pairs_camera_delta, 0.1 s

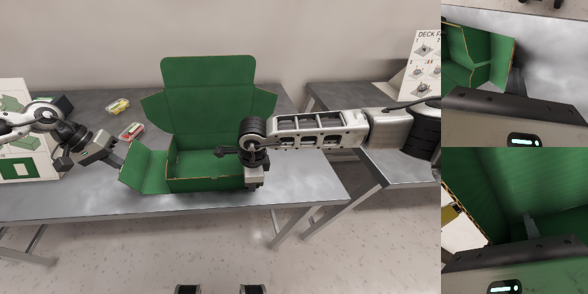R 94 107 527, 12 65 75, 0 -76 65, 36. L -278 60 499, 49 58 65, -87 34 34, 0. Base. Head 0 48. Camera 478, 0 -67 -74

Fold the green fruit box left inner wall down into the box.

R: position x=+2 y=+8 z=+7 rotation rx=-1.3 ry=+0.3 rz=+0.1 grip=-1 | L: position x=+17 y=-9 z=-19 rotation rx=+0.5 ry=-2.2 rz=+0.6 | base forward=+0 left=+0 turn_left=+0.0
